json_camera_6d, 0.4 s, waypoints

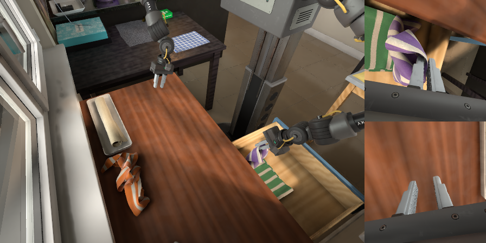R -126 -194 1084, -25 83 50, -82 9 -57, 29. L 348 113 920, -42 35 84, -42 -89 16, 7. Camera 1606, -1 -65 -76
{"right": {"position": [-0.126, -0.194, 1.084], "rotation": [0.516, 0.556, -0.652, -0.818, 0.093, -0.567], "gripper": 0.029}, "left": {"position": [0.348, 0.113, 0.920], "rotation": [-0.805, 0.284, -0.521, -0.418, -0.894, 0.159], "gripper": 0.007}}

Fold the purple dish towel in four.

{"right": {"position": [-0.126, -0.194, 1.084], "rotation": [0.516, 0.556, -0.652, -0.818, 0.093, -0.567], "gripper": 0.030}, "left": {"position": [0.349, 0.117, 0.923], "rotation": [-0.805, 0.284, -0.521, -0.420, -0.893, 0.161], "gripper": 0.004}}
